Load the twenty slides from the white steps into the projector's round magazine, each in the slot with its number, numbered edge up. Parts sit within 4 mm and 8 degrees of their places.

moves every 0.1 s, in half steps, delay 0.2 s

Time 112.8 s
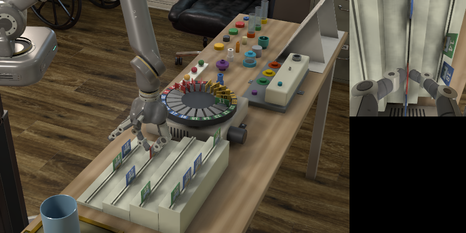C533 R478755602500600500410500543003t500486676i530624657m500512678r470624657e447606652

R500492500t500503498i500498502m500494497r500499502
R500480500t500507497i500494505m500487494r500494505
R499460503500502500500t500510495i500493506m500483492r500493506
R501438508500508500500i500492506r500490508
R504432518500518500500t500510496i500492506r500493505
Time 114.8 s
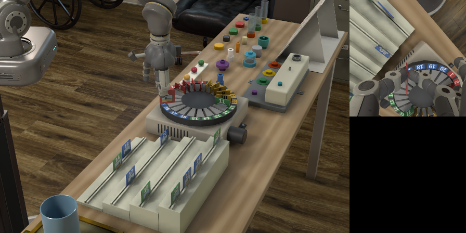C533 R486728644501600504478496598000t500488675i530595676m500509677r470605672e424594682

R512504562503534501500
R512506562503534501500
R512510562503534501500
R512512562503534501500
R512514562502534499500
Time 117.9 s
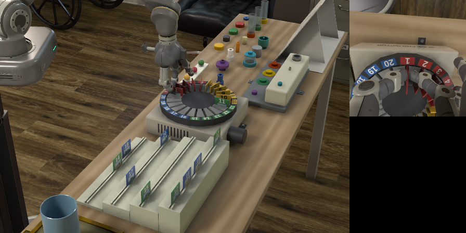C533 R494745681506600505543493590000t500488675i530594676m500509677r470605672e422610704

Rt500507497m500488495r500502499
Rt500502499m500496498r500501500
Rt500499500m500501500
Rt500498500m500502500
Rt500498500m500502500
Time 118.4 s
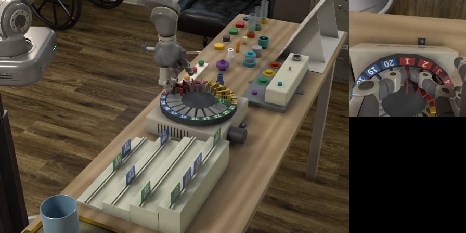C533 R493746682506600505543493590000t500488675i530594676m500510678r470606672e422609704

Rt500498500
Ri500502499r500502499
R499496498i500510495m500501500r500507495
R499490498t500499500i500519490m500502500r500508495
R499480498t500499500i500520488r500509493
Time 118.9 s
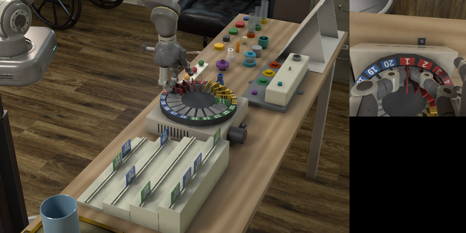C533 R493745682506600505543493590004t500485675i530595676m500512678r470606672e422609704

R499474494500498500500t500497500i500515490m500503500r500509493
R497474479500488500500i500509492
R497478462500478500500t500497501i500508493
R495486454498472501500i500506494r500506495
R494492452497468499500i500505496m500501500
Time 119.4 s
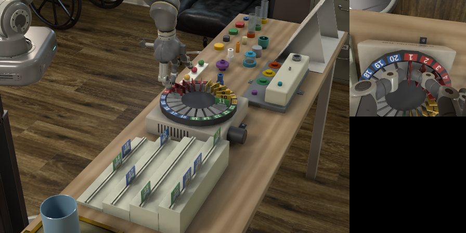C533 R493740678506600505537493593009t500483675i530618662m500515678r470615666e420606702

R495496454497466499500r500505496
R495498454498466501500r500505496
R494502452498466501500r500505496
R494502452498466501500r500505496
R495502454498466501500r500505496
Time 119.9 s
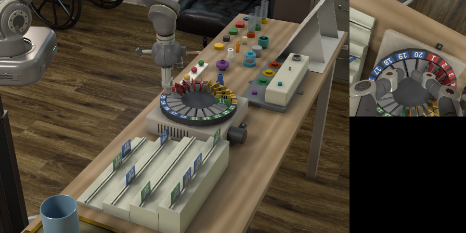C533 R492738667505600505509494599012t500481676i530625657m500516678r470619662e423602695

R495504454497466499500
R494504452497466499500
R493504453496466502500
R493506453496466502500
R495506454498466501500
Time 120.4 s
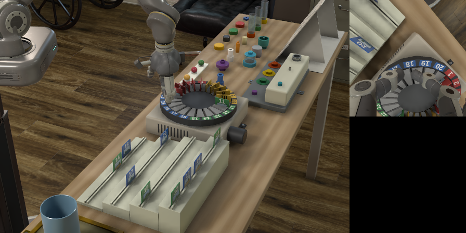C533 R490739652503600504472497596012t500481676i530625657m500516678r470624657e428601688

R495506454497466499500
R495506454497466499500
R493508455498466501500
R495510454498466501500
R495510454497466499500
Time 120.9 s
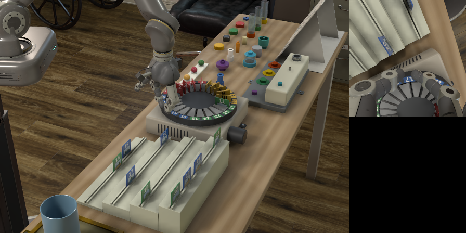C533 R488741640501600503445498583012t500481676i530625657m500516678r470625657e433601681

R493510455497466499500
R493512455498466501500
R494514457498466501500
R494518457497468499500
R496520460497474499500
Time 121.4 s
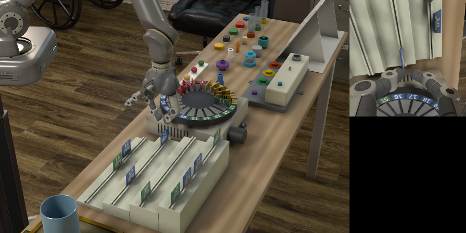C533 R487744626500600501418499557012t500481676i530625657m500516678r470625657e438602673

R498520475498486501500
R500516489500494500500
R500510496
hold
hold
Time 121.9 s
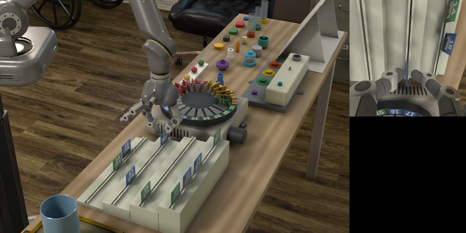C533 R486749619500600500409500542012t500481676i530625657m500516678r470625657e443605667

hold
R501508502498502501500
R501518502
R501522502
R500520500t500505500m500497501
R499512498t500506500m500496501
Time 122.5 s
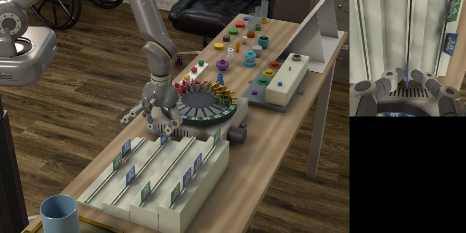C533 R486751619500600500410500543012t500481676i530625657m500516678r470625657e444607667

R499506498m500495500
Rt500506500m500494500
Rt500505500m500494500
Rt500502499m500497499
Rt500505497i500497503m500491495r500496503
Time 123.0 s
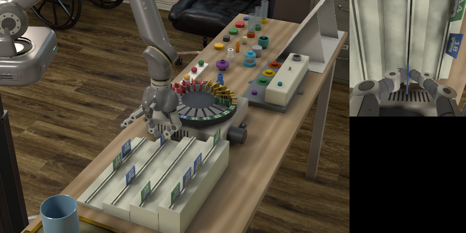C533 R486755619500600500410500543003t500486676i530625657m500512678r470625657e446609666

R500498500t500509495i500493506m500484492r500493506
R500486500t500511494i500493506m500483491r500493506
R499472503502502499500t500511495i500492506m500483492r500492506
R500456509502512499500i500492506r500492506
R501448517501524502500i500492506r500492506
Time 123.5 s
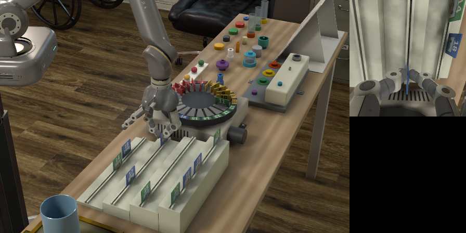C533 R486753619500600500410500543000t500489675i530619662m500510678r470619662e445608667

R504450529501530502500i500492505r500492505
R506458539501532502500i500492505r500492505
R504466544503534501500i500493504r500493504
R503472547503534501500i500492504r500492504
R505476550503534501500
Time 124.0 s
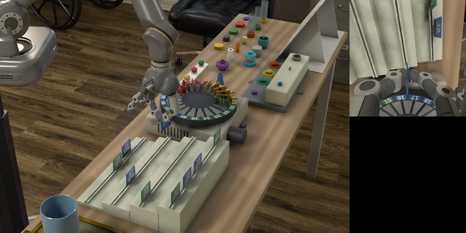C533 R487741625500600501422499562000t500489675i530607670m500510678r470607670e437601673

R505480552503534501500i500494503r500494503
R506484554501534502500i500494503r500494502
R504486555501534502500
R504490555503534501500
R504492555503534501500
